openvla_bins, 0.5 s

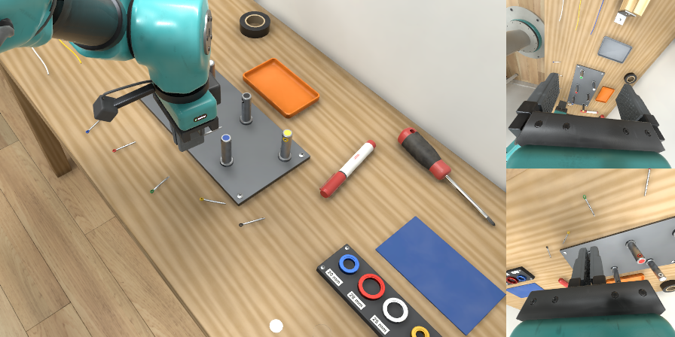R -93 -46 714, -2 59 81, -52 -70 50, 4. L -248 -393 714, -3 59 81, 68 -58 45, 94. Camera 645, 2 -59 -81

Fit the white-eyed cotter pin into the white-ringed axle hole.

109 64 181 129 93 79 1 128 128 128 128 128 128 255
